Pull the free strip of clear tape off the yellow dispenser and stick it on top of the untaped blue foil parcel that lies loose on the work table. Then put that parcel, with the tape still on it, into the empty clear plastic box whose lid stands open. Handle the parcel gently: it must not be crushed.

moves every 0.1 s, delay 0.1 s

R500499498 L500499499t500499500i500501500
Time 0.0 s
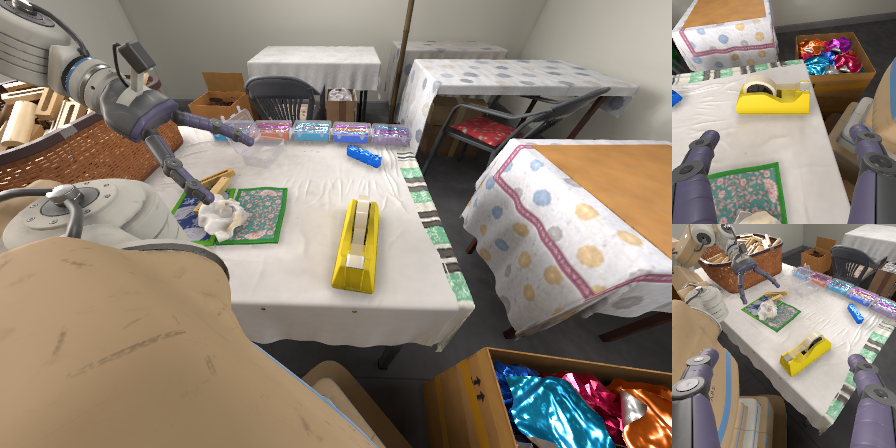C548 R537510275439551560573508568126t500426646i500574647e608506197 L455548328579561493489503401126t500575646i500426647e376534287

Lt500488500i500512500
L501499500t500488500i500512500
L501499500t500490500i500511500
L501499500t500493500i500511500
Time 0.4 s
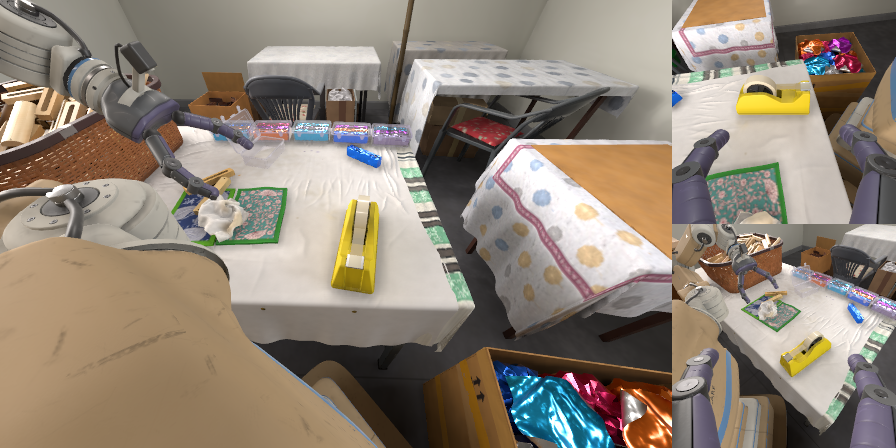C548 R537510275439551560573508568126t500426646i500574647e608506197 L455548328579561493489503401109t500563646i500437647e376534287

Lt500494500i500511500
Lt500495500i500511500
Lt500494500i500511500
Lt500493500i500511500
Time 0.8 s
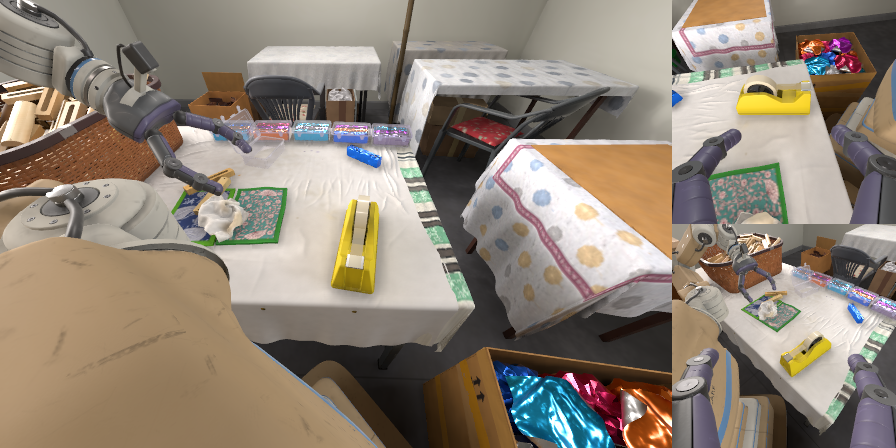C548 R537510275439551560573508568126t500426646i500574647e608506197 L455549328579561493489503401086t500555647i500452647e376534287

L500498498t500492500i500511500
L500497497t500492500i500505500
Lt500492500i500505500
Lt500492500i500504500
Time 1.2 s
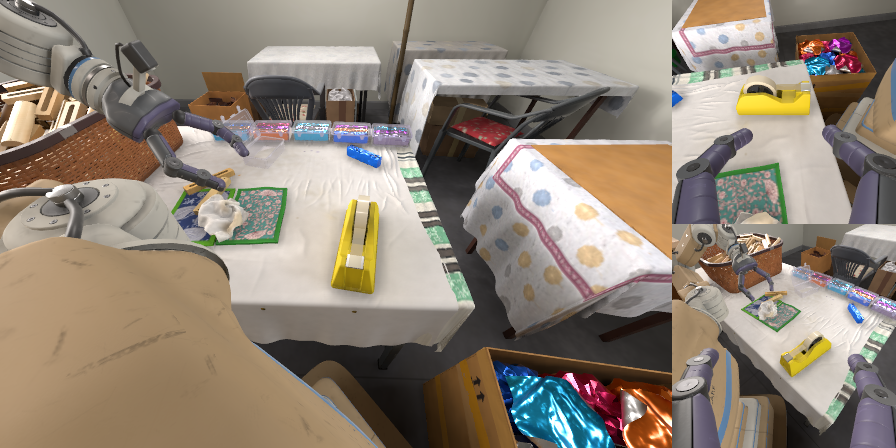C548 R537510275439551560573508568126t500426646i500574647e608506197 L455548328579561493489503401069t500546647i500460647e376534287

Lt500493500
Lt500498499i500509498
Lt500499500i500501500
L500498500t500492499i500510498
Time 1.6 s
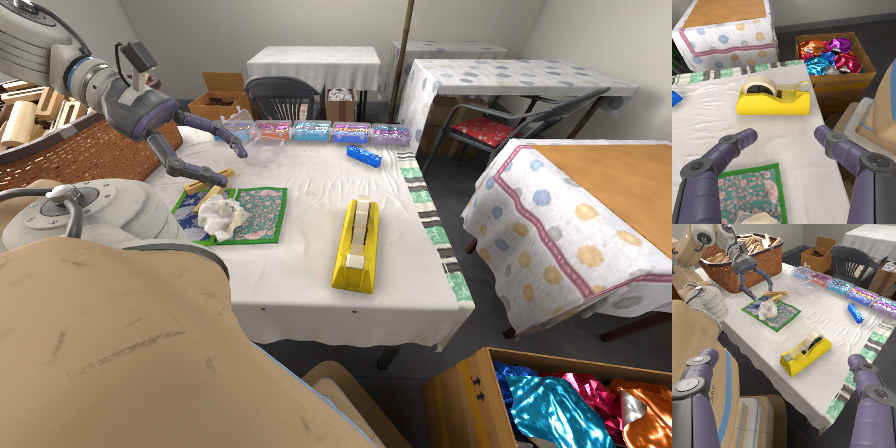C548 R537510275439551560573508568126t500426646i500574647e608506197 L455548328579561493489503401055t500539646i500467646e376534287

L501497504502500499500t500497500i500497501
L503495512504500498500
L506493522507500497500e502501518
L509492532510500496500e504503527
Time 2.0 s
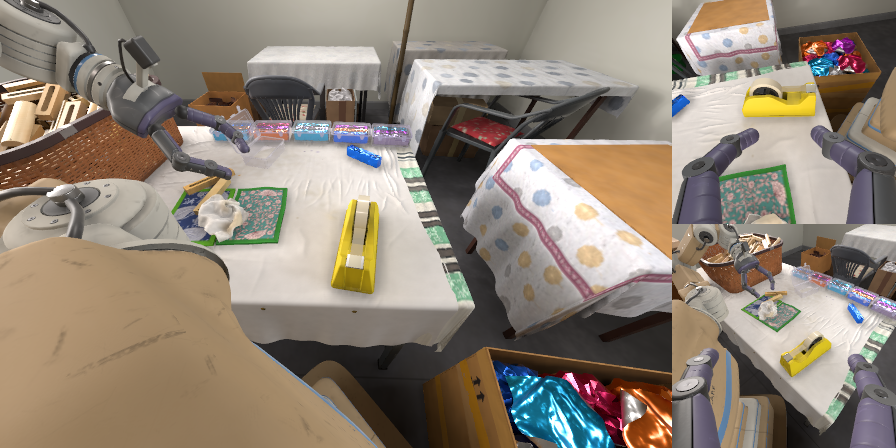C548 R537510275439551560573508568126t500426646i500574647e608506197 L456547332580560495489506401053t500536646i500466647e376533289

L512491542513500495500e506505534
L515490551515499495500e510503539
L518491559516498496500e514504545
L522493565517497497500e519504548
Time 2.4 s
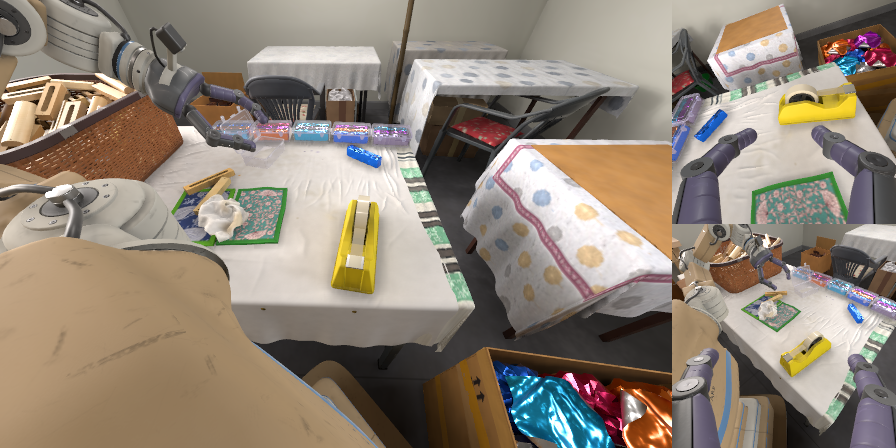C548 R537510275439551560573508568126t500426646i500574647e608506197 L461544351583555506490525404054t500536646i500465647e379535302

L527497571518496499500e524503550
L531502573518495502500e531503552
L535508572517495505500e539502552
L539514569517495509500e545501550
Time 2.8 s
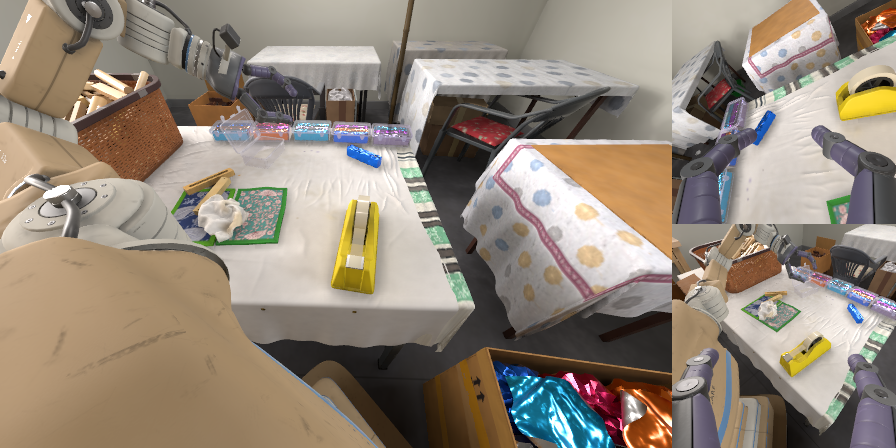C548 R537510275439551560573508568126t500426646i500574647e608506197 L473544382583552521493547412054t500536646i500465647e389536323

L543522566517495513500e551501547
L545528560517496518500e557500542
L545533551516498521500
L544534541516500525500
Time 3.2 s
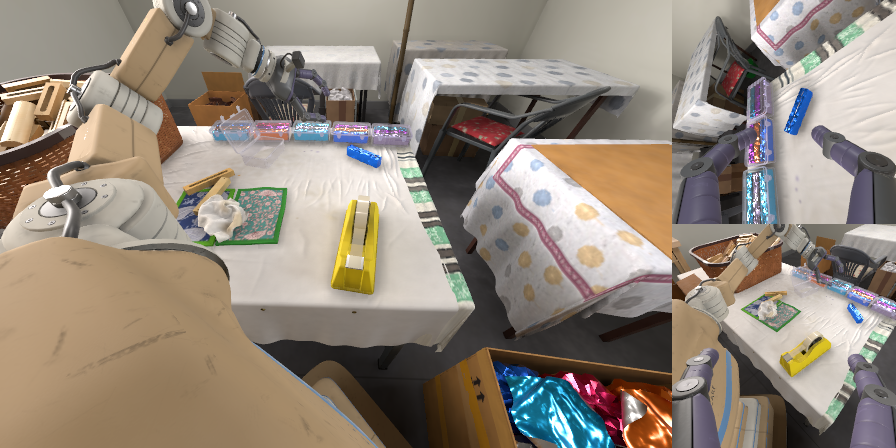C547 R544507276439551561574508567126t500426646i500574647e613504197 L497553411570561536484563424054t500536646i500465647e416533346

L541536531515501528500
L537534521514503530500e566499515
L533530513514505531500e566499509
L529526505512506531500e564498503
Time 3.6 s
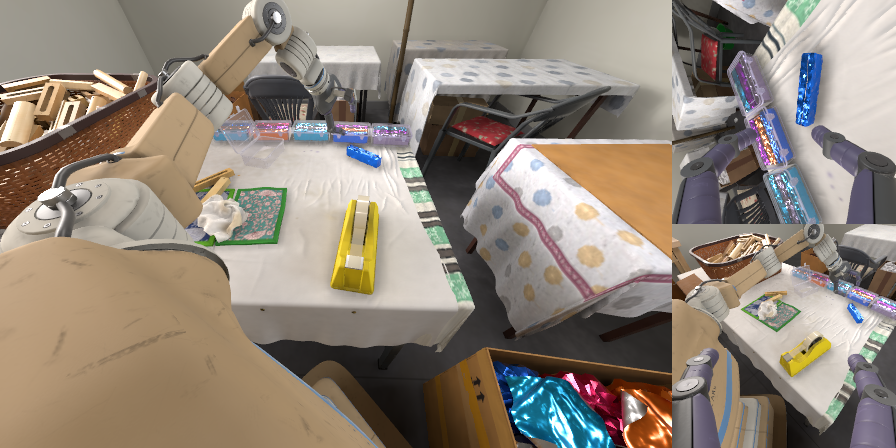C547 R543507276439551561574508567126t500426646i500574647e613504197 L514570424541577548450563441054t500536646i500465647e449532356

L525520501512506530500e559496498
L519515496510506528500e553498494
L515509494509506526500e549500492
L512505492508506523500
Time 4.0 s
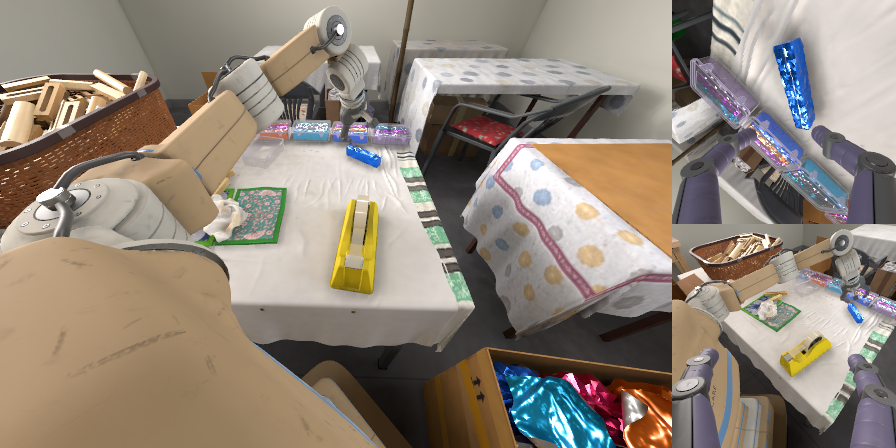C547 R543507276439551561574508567126t500426646i500574647e613503197 L522578424514581557423545455054t500536646i500465647e470531354

L509502492506505519500
L507499493505504514500
L504498494503502510500
L501499496502501506500
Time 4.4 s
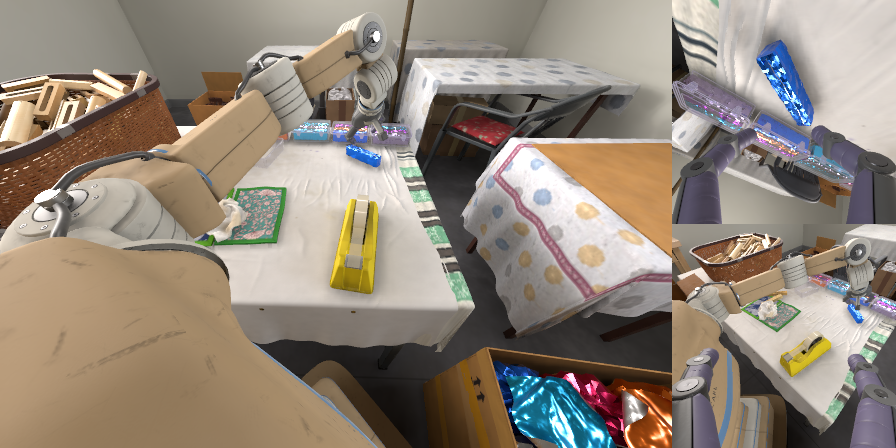C547 R543507276439551561574508567126t500426646i500574647e612503197 L525578422500578562412529463054t500536646i500465647e480529351

hold
hold
hold
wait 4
L499505501
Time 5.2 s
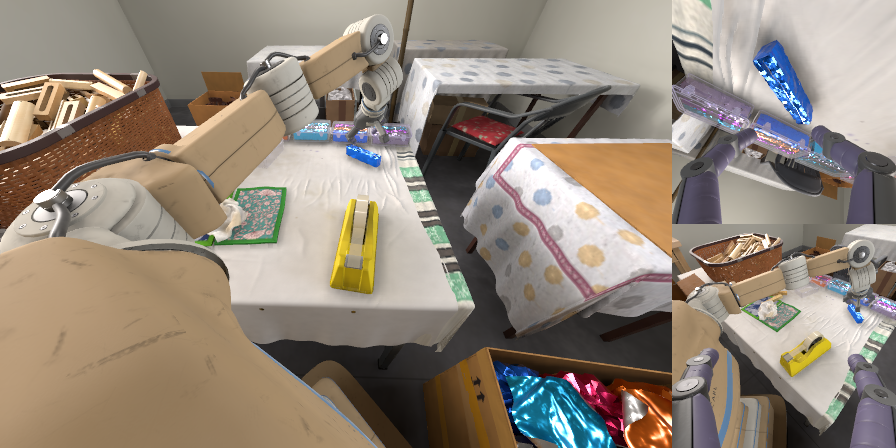C547 R543507276439551561574508567126t500426646i500574647e613503197 L525578422498578563411528463054t500536646i500465647e481529351

L501512505
L502519509500499500500
L503521509
L502519506
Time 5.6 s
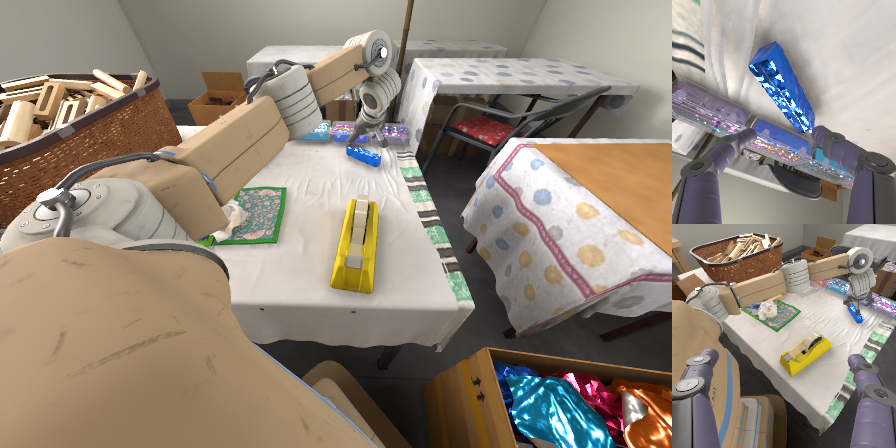C547 R543507276439551561574508567126t500426646i500574647e613503197 L526586426498578562412527462054t500536646i500465647e484532350

L500515503
L499513500
L499513498
L500512498
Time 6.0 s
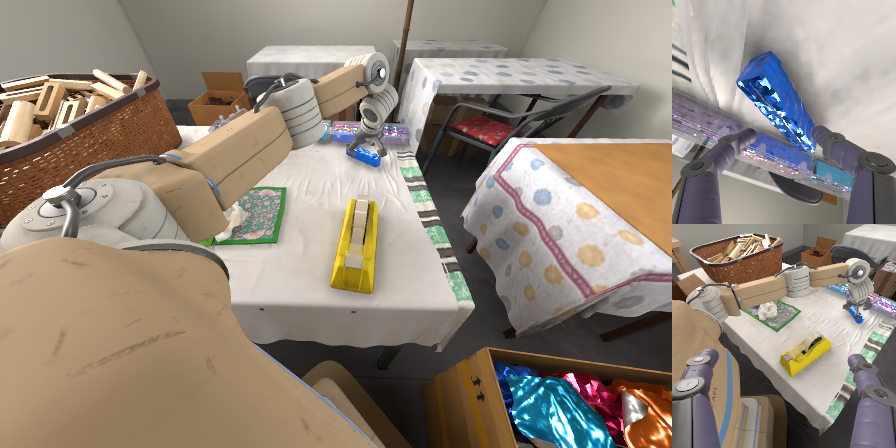C547 R543507276439551561574508567126t500426646i500574647e612503197 L526593427498578562412528462054t500536646i500465647e484536350

L499511498
L499506497
hold
L499498498
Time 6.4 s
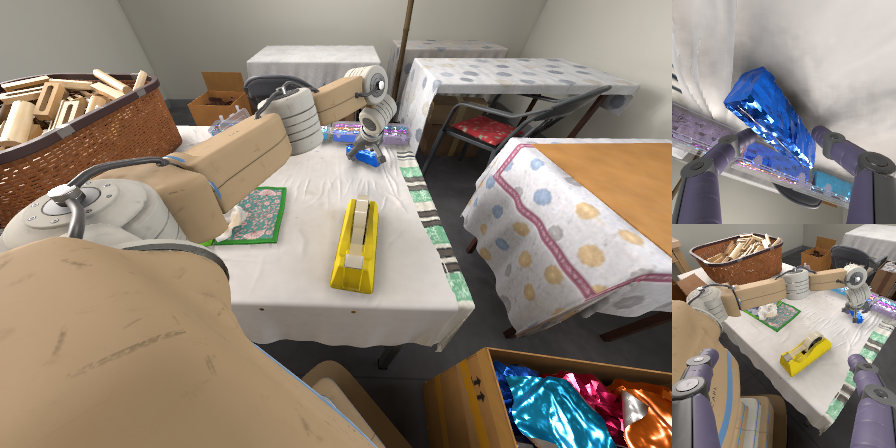C547 R543507276439551561574508567126t500426646i500574647e612503197 L526596427498578562412528462054t500536646i500465647e484538350

Lt500495500i500505500
hold
Lt500495500i500506500
Lt500495500i500506500
Lt500495500i500506500
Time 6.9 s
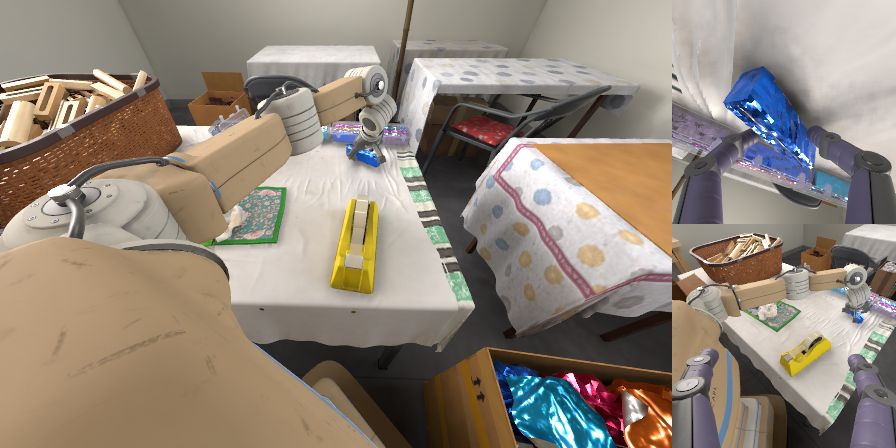C547 R543507276439551561574508567126t500426646i500574647e613503197 L526596427498578562412528462045t500531646i500469647e484538350

Lt500495500i500506500
Lt500495500i500506500
Lt500495500i500506500
Lt500495500i500506500
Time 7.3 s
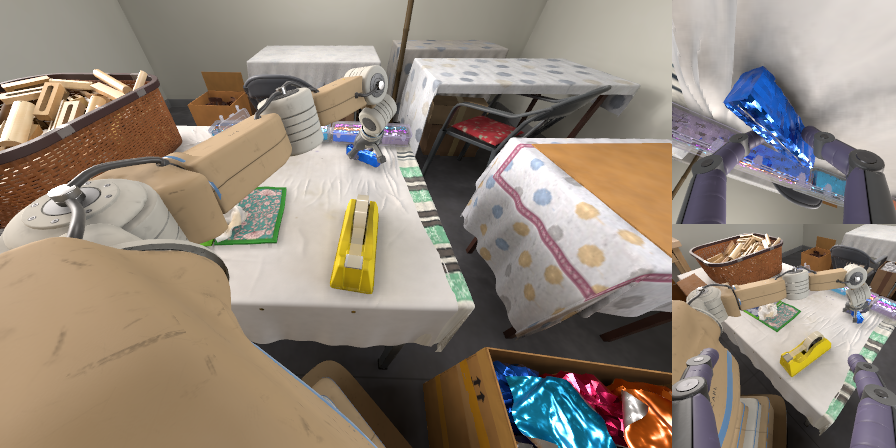C547 R543507276439551561574508567126t500426646i500574647e613503197 L526596427498578562412528462031t500525646i500476647e484538350

Lt500498499i500505498
Lt500496498i500508497
hold
Lt500494499i500507498
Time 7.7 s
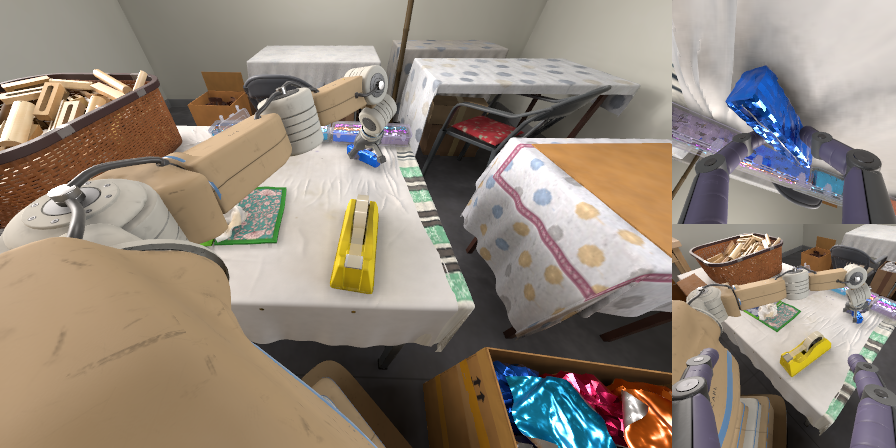C547 R543507276439551561574508567126t500426646i500574647e613503197 L526596427498578562412528462028t500524646i500479647e484538350

hold
hold
L497491494
L496485490501499500500
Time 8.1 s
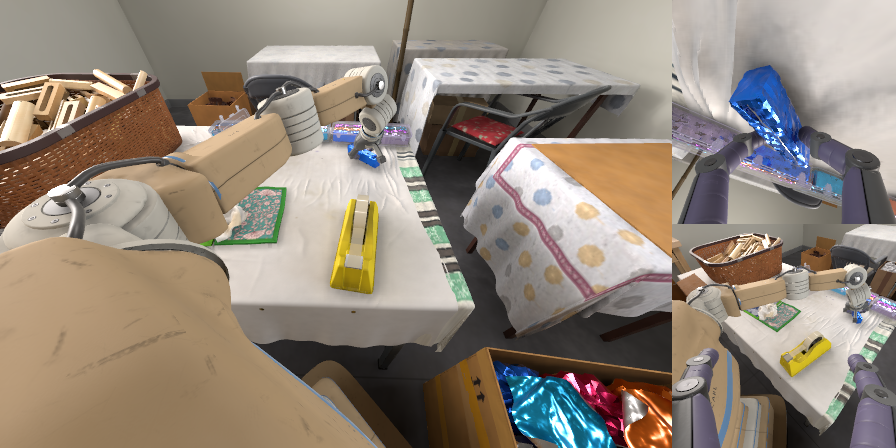C547 R543507276439551561574508567126t500426646i500574647e613503197 L526596427498578562412528462026t500522646i500479646e483538350

L494485484500495500500
L493489480500491500500
L493494480500490500500
L497497481500491500500e511495496
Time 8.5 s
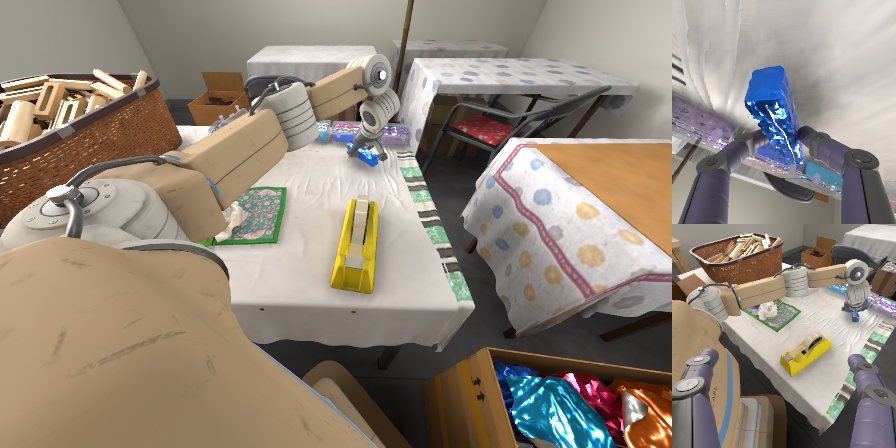C547 R543507276439551561574508567126t500426646i500574647e613503197 L524591422494578563414528457024t500521646i500481646e482537351

L497498482500492500500e514483493
L496497482500491500500e517472491
L489498479499487500500e519470488
Re500500500 L487497473499483500500e522470484
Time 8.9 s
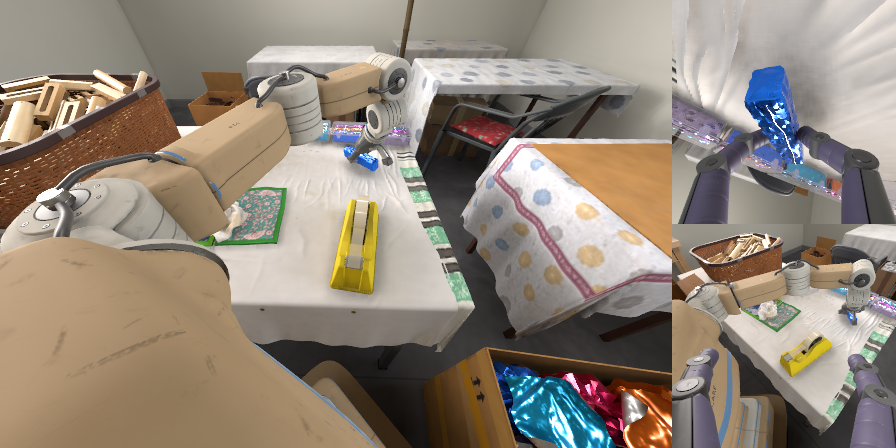C547 R543507276439551561574508567126t500426646i500574647e613504197 L523592415487578562420529447024t500521646i500481646e486531349

L485499468499481500500e524475482
L485499467500480501500e525481480
L487499470500482501500e520486482
L489501475500486500500e515492487
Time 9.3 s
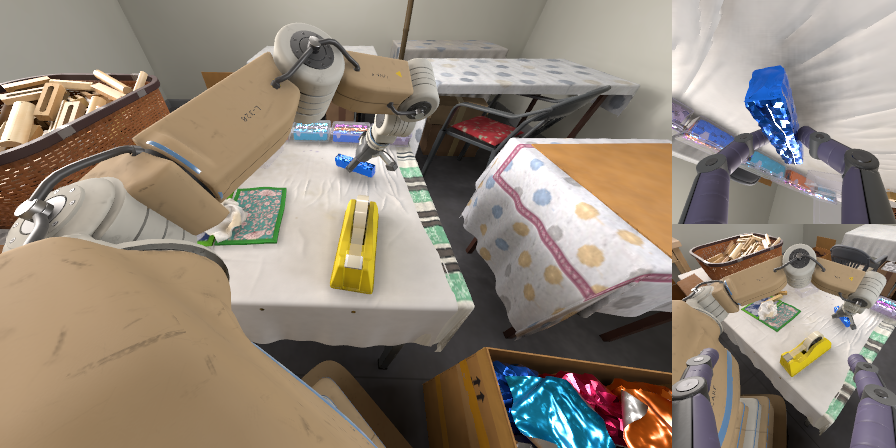C547 R543507276439551561574508567126t500426646i500574647e613503197 L518592403472578556436529429024t500521646i500481646e493519343

L491504479499491500500e507496493
L493506483e502499498
L494505489
L497502494500499500500
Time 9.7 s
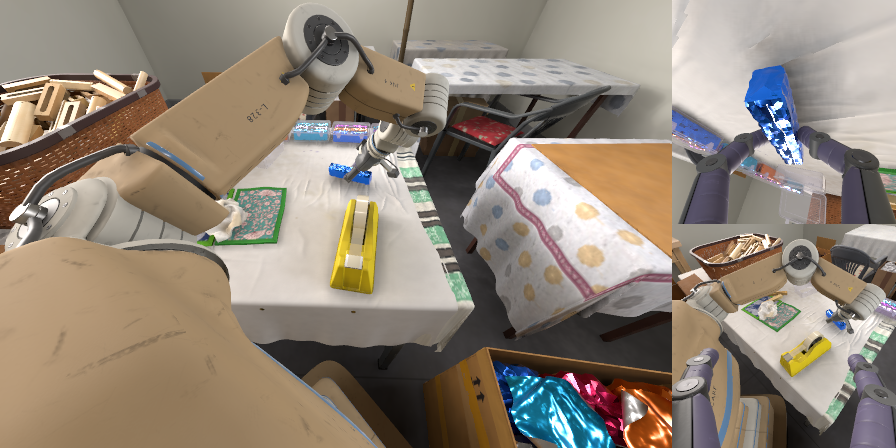C547 R543507276439551561574508567126t500426646i500574647e613503197 L514593395465578552446528421024t500521646i500481646e495516340

L499499498
hold
hold
hold
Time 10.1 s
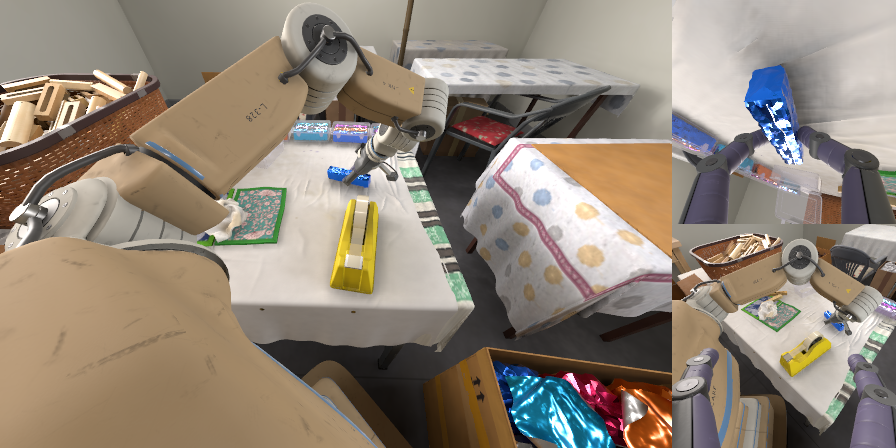C547 R543507276439551561574508567126t500426646i500574647e613503197 L513594393464578551447528420024t500521646i500481646e495516340

hold
L499499500
hold
hold
Lt500495498i500505499
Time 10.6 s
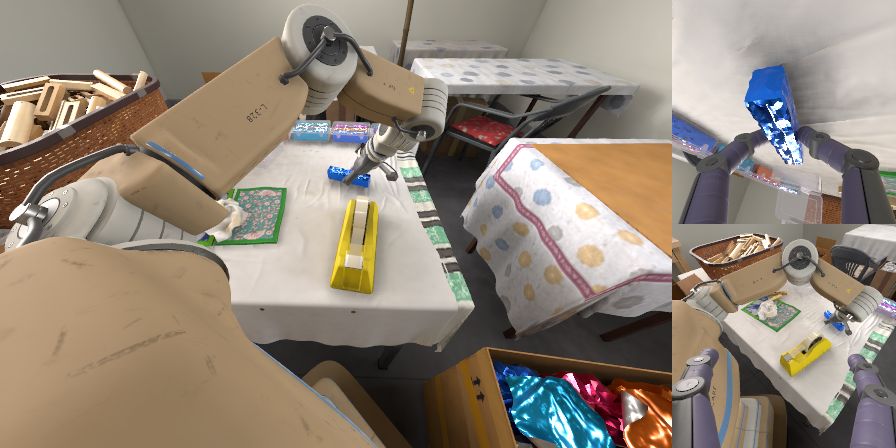C547 R543507276439551561574508567126t500426646i500574647e613503197 L513594394464578551447528420024t500521646i500481646e495516340

L499498498499499501500
L498499497497498501500
L497500495495497502500
L496499495495496502500
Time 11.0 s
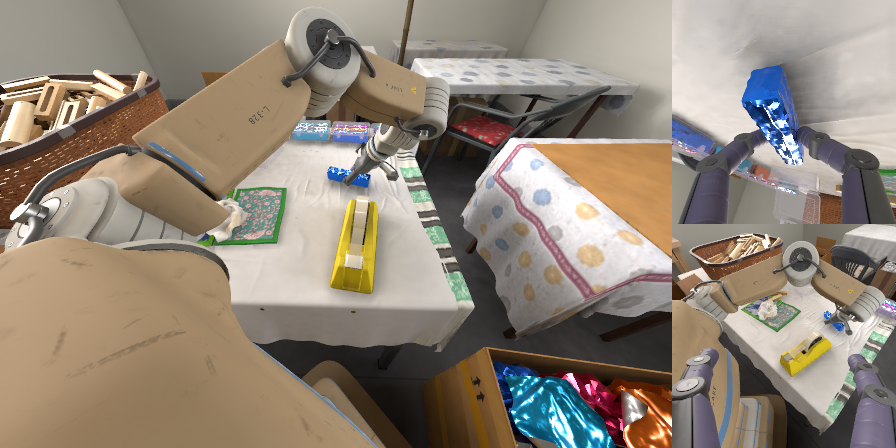C547 R543507276439551561574508567126t500426646i500574647e613503197 L513594393462579548448525418024t500521645i500480647e496517340

L496499495494495502500
L496499495494495502500
L497500495496497501500
L496500495497498500500
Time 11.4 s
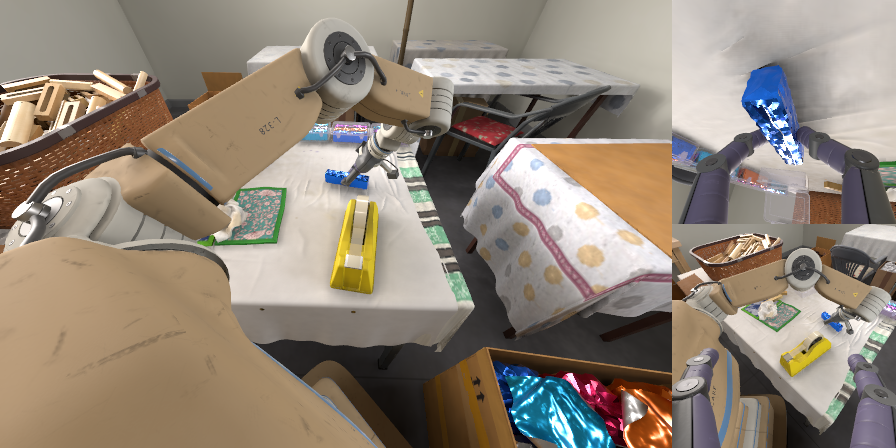C547 R543507276439551561574508567126t500426646i500574647e613503197 L512595391457581539453517413024t500521645i500480647e500519337

L496501497
L498502498t500497499i500505499
Lt500499500i500502500
Lt500501500i500499500
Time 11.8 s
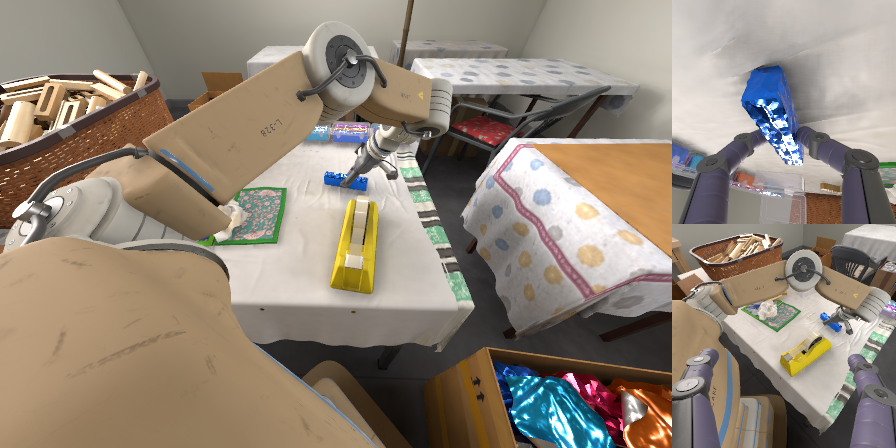C547 R543507276439551561574508567126t500426646i500574647e613503197 L511596390457582537454515412024t500521645i500480647e500519337

Lt500504500i500497500
Lt500505500i500495500
L498499499t500509500i500490499
Li500492499
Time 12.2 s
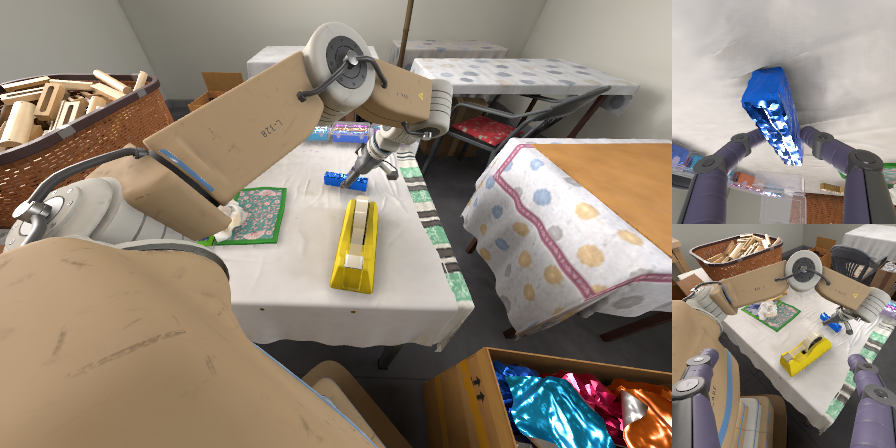C547 R543507276439551561574508567126t500426646i500574647e613503197 L511596390457582537454515412036t500527646i500474647e500520337

Li500495500
hold
hold
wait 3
L499494499499502499500
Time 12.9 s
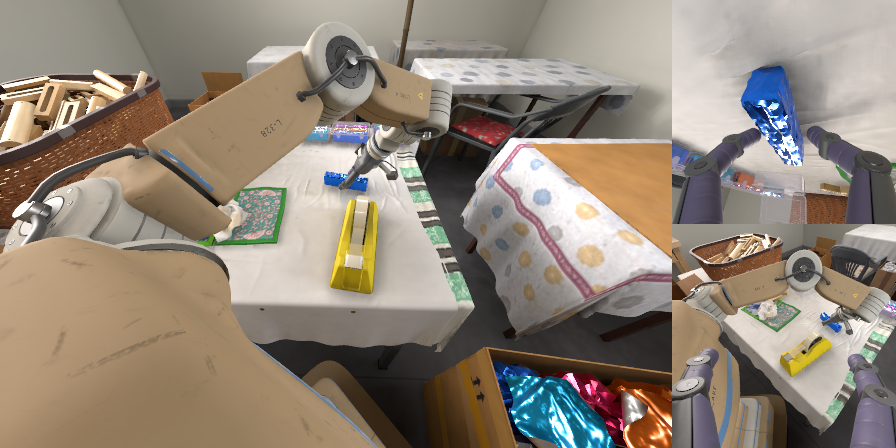C547 R543507276439551561574508567126t500426646i500574647e613503197 L511596390457582537454515412045t500531646i500469647e500520337

L500489499498504498500
L499484499497506496500
L497481499497508493500
L496477498497511491500e465470510
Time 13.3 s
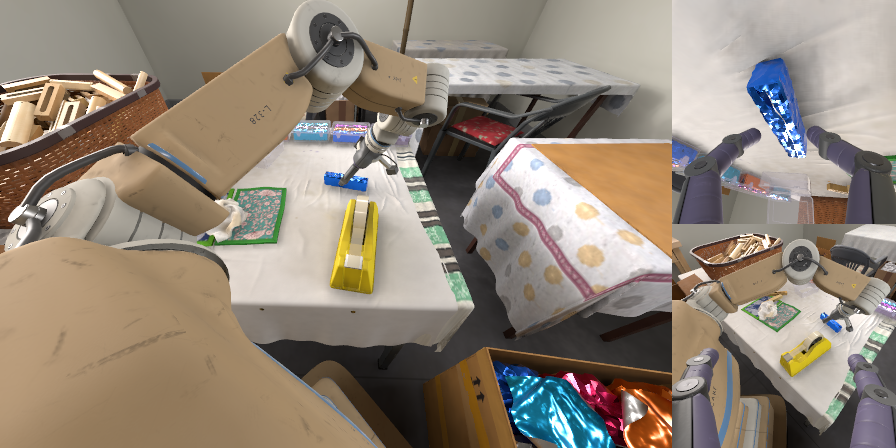C547 R543507276439551561574508567126t500426646i500574647e612503197 L511591391465586537448515416045t500531646i500469647e493512340

L495476494496513490500
L492480485495514490500
L489488477495514489500t500495501i500506500
L488491472495515489500t500489501i500512500
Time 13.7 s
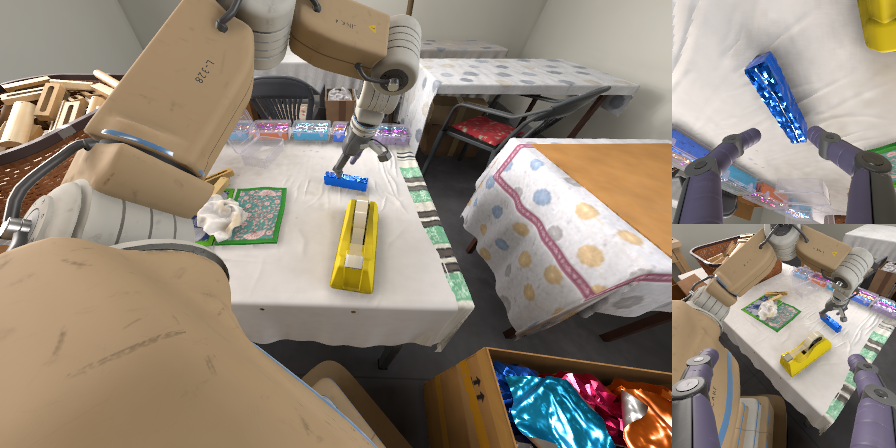C547 R543507276439551561574508567126t500426646i500574647e613503197 L510584387482591538436518425045t500531646i500469647e478503343

L487492469495515489500t500488500i500512500
L487492469495515489500t500498499i500503499
L487493469495514489500t500495498i500508497e448504502
L487493471495514490500t500498500i500503500e451508500
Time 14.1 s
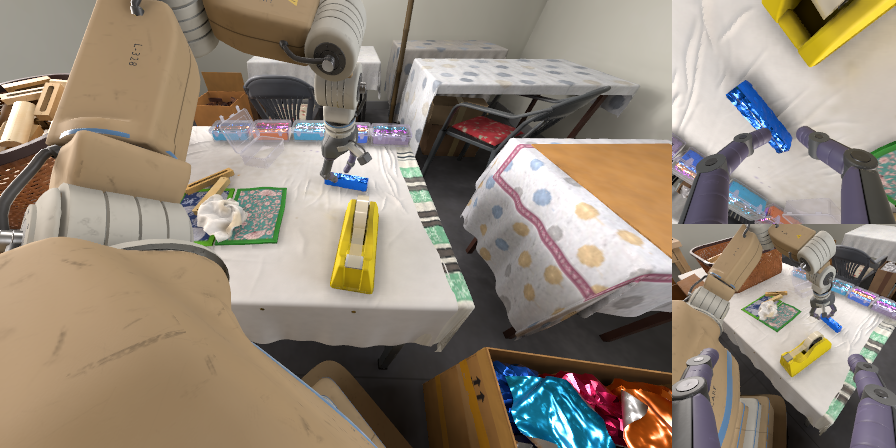C547 R543507276439551561574508567126t500426646i500574647e613504197 L506581375506594533425526439025t500521646i500479646e454500346

L488493470494515490500t500494499i500507499e452514499
L489493472494514490500
L491493473495514489500t500498501i500501501
L493494475495515489500t500499500i500502500e462534499
